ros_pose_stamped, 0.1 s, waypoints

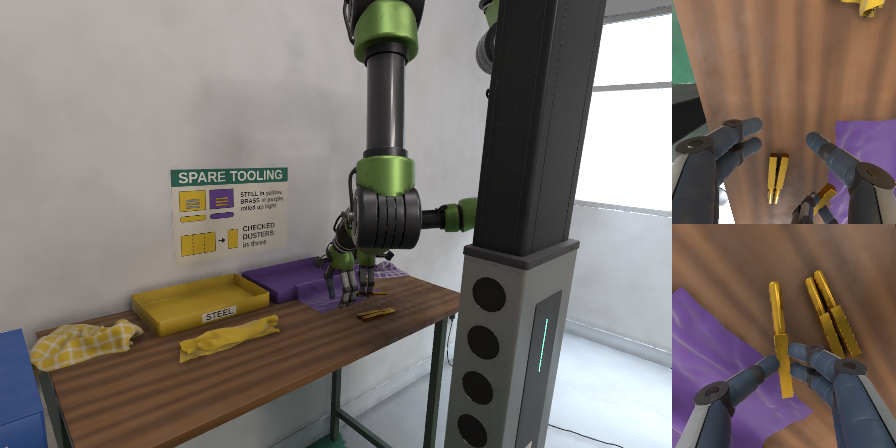R 364 -66 895, 0 0 -100, -83 56 0, 7, tips 0 -13 144, 12 12 146, -12 12 146. L 316 82 925, 0 0 -100, 99 -14 0, 44, tips 0 31 145, 12 -30 146, -12 -30 146. Base. Camera -430 777 1344, 73 -66 -21, -66 -75 4
right_pose: {position: {x: 0.3637, y: -0.0663, z: 0.8951}, orientation: {x: 0.469, y: -0.883, z: -0.001, w: 0.002}}
right_gripper: {position: 0.0074}
right_thumb: {thumb_x: 0.0000, thumb_y: -0.0127, thumb_z: 0.1438}
right_index: {index_x: 0.0115, index_y: 0.0116, index_z: 0.1463}
right_middle: {middle_x: -0.0115, middle_y: 0.0119, middle_z: 0.1463}
left_pose: {position: {x: 0.3165, y: 0.0821, z: 0.9252}, orientation: {x: 0.755, y: 0.656, z: 0.002, w: 0.000}}
left_gripper: {position: 0.0443}
left_thumb: {thumb_x: 0.0000, thumb_y: 0.0313, thumb_z: 0.1452}
left_index: {index_x: 0.0115, index_y: -0.0302, index_z: 0.1465}
left_middle: {middle_x: -0.0115, middle_y: -0.0301, middle_z: 0.1464}
base: {forward: 0.0000, left: 0.0000, turn_left: 0.000}

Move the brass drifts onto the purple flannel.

right_pose: {position: {x: 0.3733, y: -0.0919, z: 0.9037}, orientation: {x: 0.526, y: -0.851, z: 0.001, w: -0.003}}
right_gripper: {position: 0.0000}
right_thumb: {thumb_x: 0.0000, thumb_y: 0.0091, thumb_z: 0.1323}
right_index: {index_x: 0.0115, index_y: -0.0073, index_z: 0.1373}
right_middle: {middle_x: -0.0115, middle_y: -0.0067, middle_z: 0.1377}
left_pose: {position: {x: 0.3085, y: 0.0509, z: 0.9148}, orientation: {x: 0.752, y: 0.659, z: -0.003, w: 0.002}}
left_gripper: {position: 0.0445}
left_thumb: {thumb_x: 0.0000, thumb_y: 0.0314, thumb_z: 0.1452}
left_index: {index_x: 0.0115, index_y: -0.0303, index_z: 0.1464}
left_middle: {middle_x: -0.0115, middle_y: -0.0302, middle_z: 0.1464}
base: {forward: -0.0002, left: 0.0000, turn_left: 0.000}
